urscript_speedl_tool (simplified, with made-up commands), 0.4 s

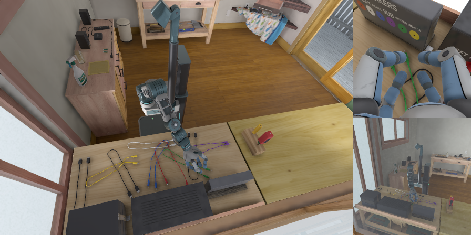R 210 980 311, 55 66 -51, -82 53 -21, 37, tips 0 -28 158, 28 0 158, 0 28 158, -28 0 158. Base. Camera 1083, 5 82 57, 100 -7 0

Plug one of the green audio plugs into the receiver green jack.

speedl(in_tool([-0.055, -0.067, 0.068, 0.32, -0.36, -0.42]), a=5)
rq_move(196)
set_thumb([0.000, 0.000, 0.000])
set_index([0.000, 0.000, 0.000])
set_middle([0.000, 0.000, 0.000])
set_ring([0.000, 0.000, 0.000])
set_base([0.000, 0.000, 0.000])
